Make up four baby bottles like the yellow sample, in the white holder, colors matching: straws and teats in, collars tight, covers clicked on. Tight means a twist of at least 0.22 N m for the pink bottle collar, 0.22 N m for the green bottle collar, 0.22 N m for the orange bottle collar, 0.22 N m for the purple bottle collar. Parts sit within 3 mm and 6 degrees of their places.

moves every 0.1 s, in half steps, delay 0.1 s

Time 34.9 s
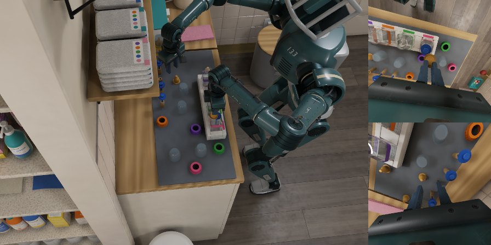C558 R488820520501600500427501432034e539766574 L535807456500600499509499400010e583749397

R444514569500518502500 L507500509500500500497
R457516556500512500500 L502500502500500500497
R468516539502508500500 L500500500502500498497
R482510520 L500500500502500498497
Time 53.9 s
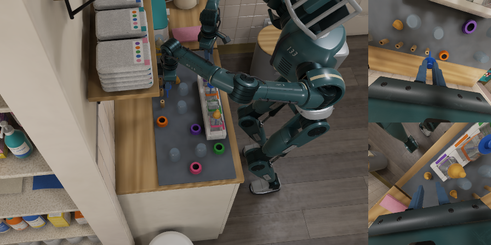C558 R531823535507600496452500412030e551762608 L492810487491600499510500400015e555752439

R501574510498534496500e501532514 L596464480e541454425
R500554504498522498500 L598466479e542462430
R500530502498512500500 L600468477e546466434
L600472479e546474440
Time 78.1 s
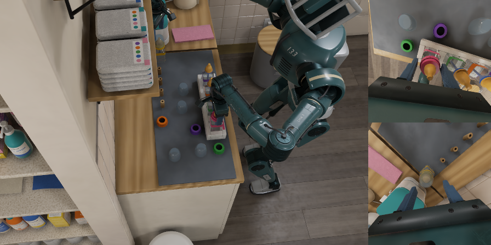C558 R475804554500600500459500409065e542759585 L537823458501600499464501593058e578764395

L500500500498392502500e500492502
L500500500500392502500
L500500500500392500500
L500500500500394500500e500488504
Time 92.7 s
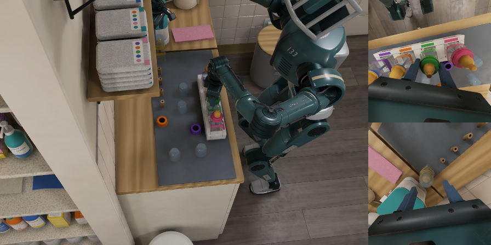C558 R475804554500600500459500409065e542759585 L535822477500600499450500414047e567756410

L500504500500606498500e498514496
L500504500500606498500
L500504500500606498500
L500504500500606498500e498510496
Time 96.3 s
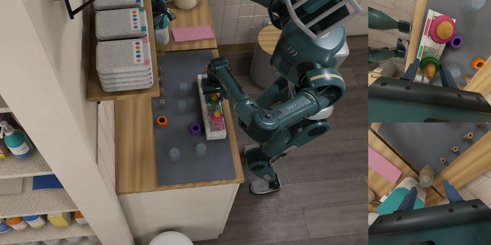C558 R475804554500600500459500409065e542759585 L535823477501600500402500479048e566759409

hold
hold
L500500500500500500500
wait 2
L500500500500546500500
L500500500500592500500e498508500
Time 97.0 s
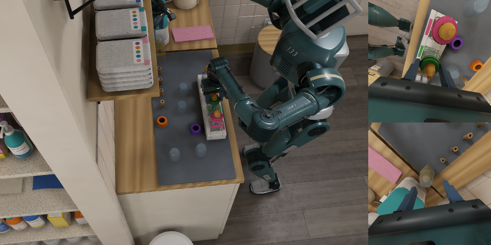C558 R475804554500600500459500409065e542759585 L535822477501600500402501480048e566759409

L500500500500610500500
L500502500500612500500
L500502500500612500500e498510500
L500500500500612498500
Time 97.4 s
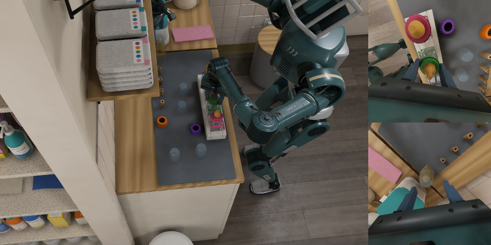C558 R475804554500600500459500409065e542759585 L535823478500600499418501558047e566762408

L500500500500612498500
L500502498500612498500e498510500
L500502498500612500500
L500502498500612500500
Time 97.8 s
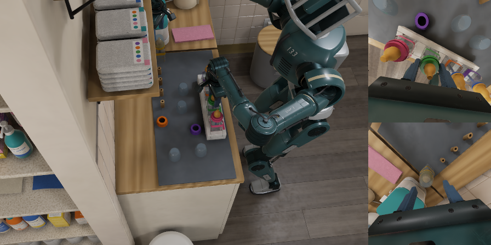C558 R475804554500600500459500409065e542759585 L535823478501600500488500599047e565764408

L500502498500612498500e498508500
L500502498498608498500
L500502500498582500500
L500502500498554500515
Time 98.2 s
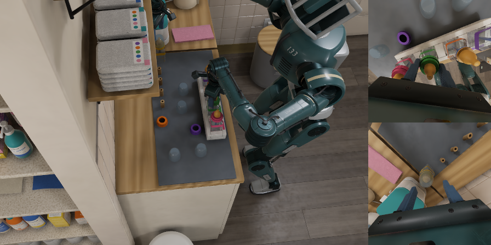C558 R475804554500600500459500409065e542759585 L535823478501600500562500578047e565766408

L500500498500534500510
L500500500500512500500
L500500500500464500500e502490500
L500500500500416500500
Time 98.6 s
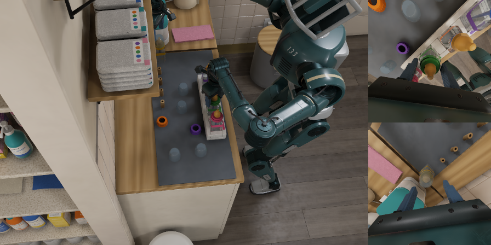C558 R475804554500600500459500409065e542759585 L535823477501600500569500572057e565766408

L500498500500394500500
L500500500500390500500e500490504
L500500500500390500500
L500500500498390502500
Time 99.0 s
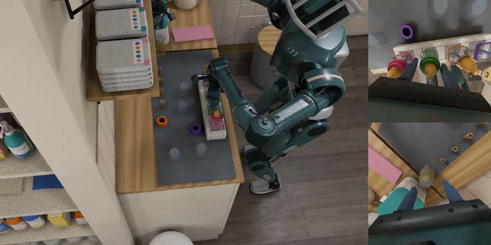C558 R475804554500600500459500409065e542759585 L535823477501600500506500600057e565764408

L500500500498390502500e502488500
L500500500500390500500
L500500500500390500500e502486502
L500500500500390500500
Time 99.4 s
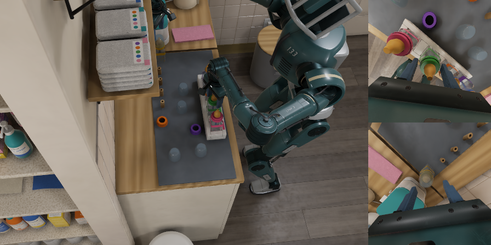C558 R475804554500600500459500409065e542759585 L535823477501600500431501573057e566762408

L500500502500390500500
L500500500500390500500e502488504
L500500500500390502500
L500498500500392502500
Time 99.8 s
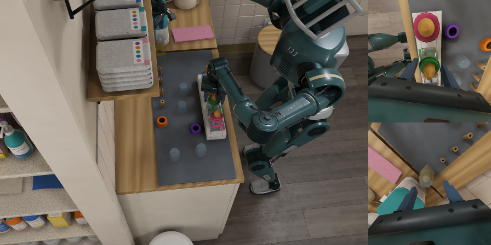C558 R475804554500600500459500409065e542759585 L535823477501600500400501499057e566759409

L500500500500392500500e502486504
L500500500500390500500
L500500500500390500500
L500500500500390500500e504484502
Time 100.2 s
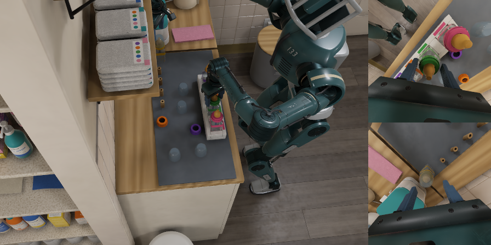C558 R475804554500600500459500409065e542759585 L535823477500600500432500427057e567757409

L500500500500390500500
L500500502500390500500
L500500500500390500500e503482506
L500500500500390500500
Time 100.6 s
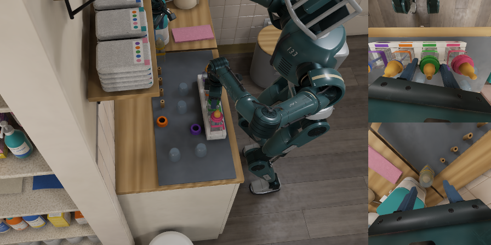C558 R475804554500600500459500409065e542759585 L535823478501600500507499400057e567753410

L500498500500390500500
L500500500500396500500
L500500500500418500500e503482506
L500500500500446500481
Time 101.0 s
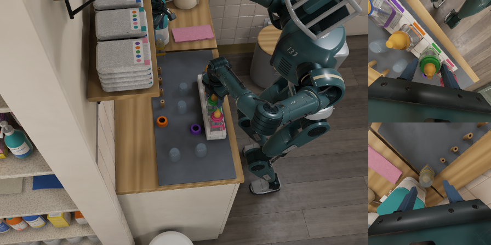C558 R475804554500600500459500409065e542759585 L535823477501600500575499434057e568750411

L500500500500468500500
L500500500500482500500
L500500500500492500500
hold
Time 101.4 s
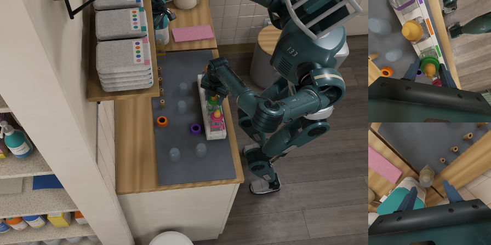C558 R475804554500600500459500409065e542759585 L535823477501600500588499452047e568749412

hold
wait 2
L500500500500546500500
L500500500500592500500
L500500500500610500500e496516496
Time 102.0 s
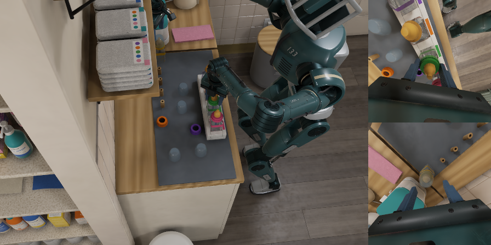C558 R475804554500600500459500409065e542759585 L535823477501600500575499434047e568751411

L500500500500612500500
L500500500500612500500
L500500500500612500500e496514496
L500500500500612500500
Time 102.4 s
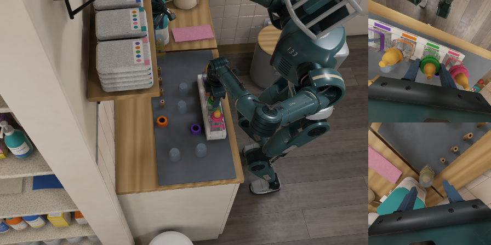C558 R475804554500600500459500409065e542759585 L535823478501600500502500400047e567755410

L500500500500610500500
L500500500500612498500e498512496
L500502500500612498500
L500502500500612500500
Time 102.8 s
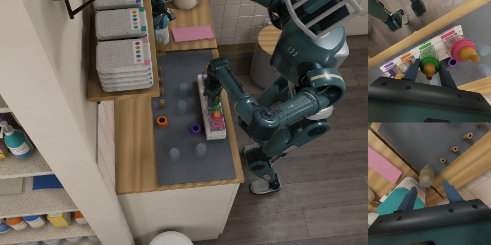C558 R475804554500600500459500409065e542759585 L535823478501600500427500431047e566758409

L500500498500612500500e498510498
L500500498500612500500
L500500500500612500500
L500502500498612500500e498510498
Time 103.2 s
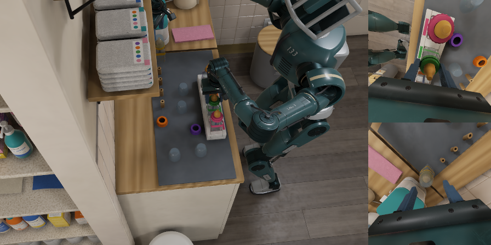C558 R475804554500600500459500409065e542759585 L535823478500600500400500507047e566761408

L500502500500612500500
L500500498500612498500
L500500498500612498500e498508500
L500500498500612500500
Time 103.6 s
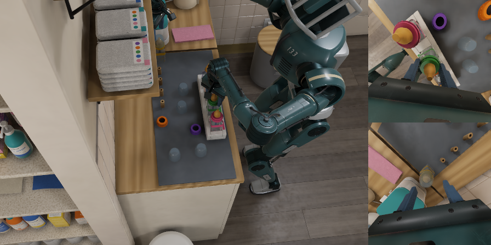C558 R475804554500600500459500409065e542759585 L535823478501600500438500579047e565763408

L500500500498608500500
L500502500498588500500e498504502
L500500498498566500500
L500500498500546500500
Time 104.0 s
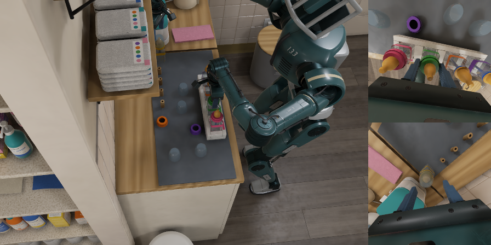C558 R475804554500600500459500409065e542759585 L535823478501600500505500600047e565765408

L500500498500534500500
L500500498498528500500
L500500498498528500500
L500500498498528500500
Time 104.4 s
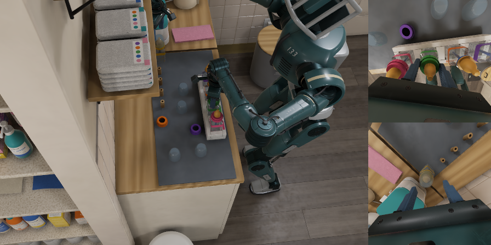C558 R475804554500600500459500409065e542759585 L535823478500600500531500595047e565766408

L500500498498528500500
L500500498498528500500
L500500498498528500500
L500500498498522500500e500492502
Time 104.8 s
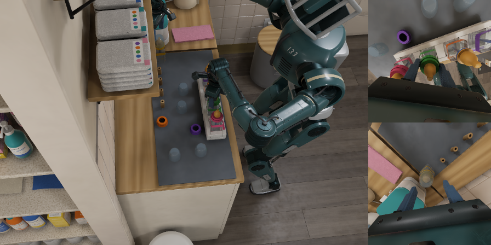C558 R475804554500600500459500409065e542759585 L535823478501600500551499586047e565767408

L500500500500498500500e500500500
hold
hold
hold
